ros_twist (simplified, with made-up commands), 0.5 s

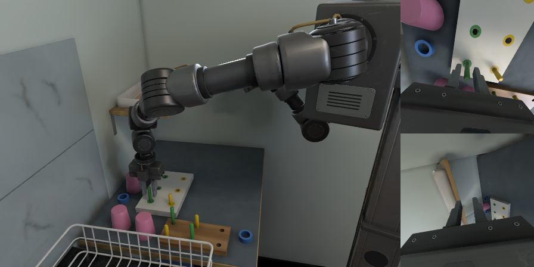R 522 -156 1172, 82 27 -50, -47 -15 -87, 25. L 596 284 904, 1 1 -100, -95 -31 -1, 28. Base. Camera -3 888 1531, 48 -76 -44, -86 -52 -3

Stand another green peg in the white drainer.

right_twist: {linear: {x: 0.000, y: 0.000, z: 0.000}, angular: {x: 0.00, y: 0.00, z: 0.00}}
right_gripper: {position: 0.025}
left_twist: {linear: {x: -0.001, y: 0.001, z: 0.047}, angular: {x: 0.00, y: 0.00, z: 0.00}}
left_gripper: {position: 0.028}
cmd_vel: {linear: {x: 0.000, y: 0.000}, angular: {z: 0.000}}
